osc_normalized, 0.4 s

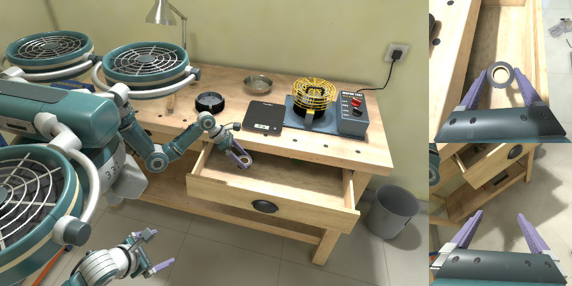R 273 -73 188, 18 67 -72, 78 -54 -32, 80. L 412 376 135, 63 10 -77, 16 -99 0, 61. Camera 526 -406 905, -22 72 -66, 96 29 0

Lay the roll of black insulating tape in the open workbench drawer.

[0.000, 0.000, 0.000, 0.000, 0.000, 0.000, -1.00, -0.001, 0.027, -0.199, 0.000, 0.000, 0.000, -0.27]
